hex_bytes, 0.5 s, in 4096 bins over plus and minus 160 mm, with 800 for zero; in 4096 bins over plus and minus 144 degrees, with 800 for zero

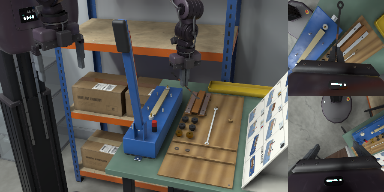R -232 352 844, 0 100 0, 72 0 69, 110. L 137 562 1184, -1 100 3, 95 0 32, 4. Base. Camera 676, -1 46 89, 100 3 0

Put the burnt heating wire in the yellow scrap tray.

7FB7FF80180080080000097DE7381A80D7EE5A8FBE800800800
